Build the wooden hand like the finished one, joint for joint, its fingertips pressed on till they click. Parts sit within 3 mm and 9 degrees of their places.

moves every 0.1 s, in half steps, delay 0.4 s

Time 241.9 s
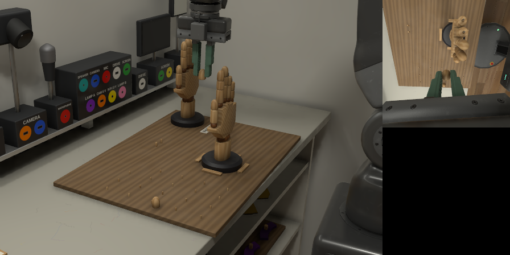C521 R513574534500600500592500462016e578477478

R522524519
R509530508
R501524502500500500500
hold
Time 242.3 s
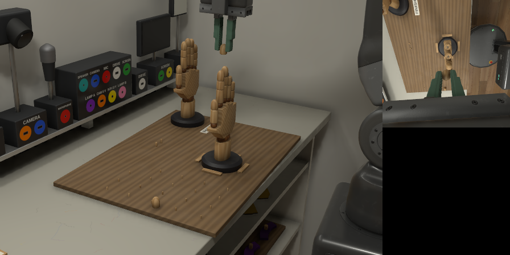C521 R524566544499600500589500454016e582476479

hold
hold
hold
R500500497
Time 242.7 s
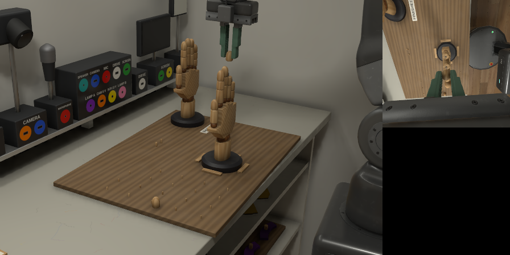C521 R526572546500600500588500453016e580477480

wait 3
R500512497
R500524497
R500528497
R502524499
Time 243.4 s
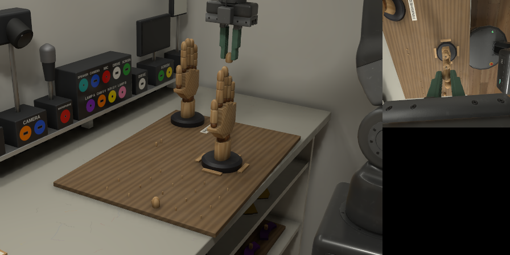C521 R526572546500600500588500453016e581477480

R502522499
R502520499
R500520497
R500524497
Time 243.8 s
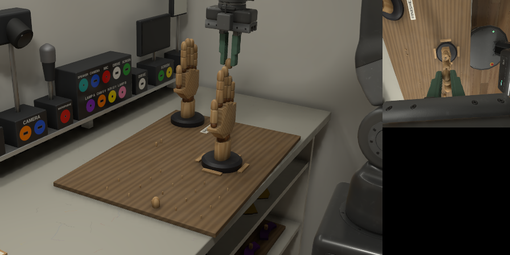C521 R526577546500600500588500453016e579477481

hold
hold
hold
R500506497
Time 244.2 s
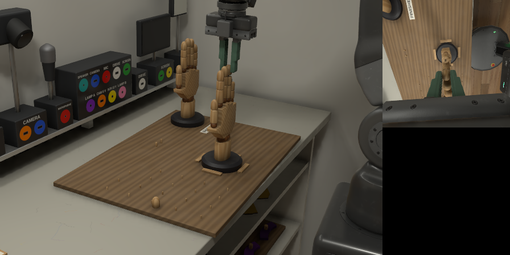C521 R526580546500600501588501453016e578478482

R500498497
R499494498
R500492500
R502492499
hold
